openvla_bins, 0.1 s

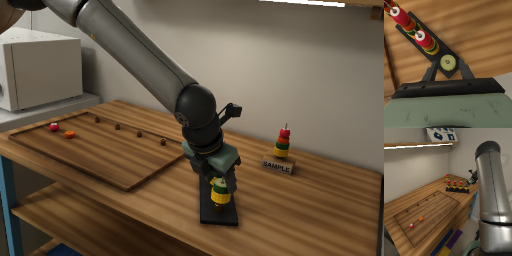R 62 118 720, 26 70 67, 73 30 -61, 53. Base. Camera 454, 8 -93 -36

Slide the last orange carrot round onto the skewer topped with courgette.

117 122 126 128 128 128 124 128 128 128
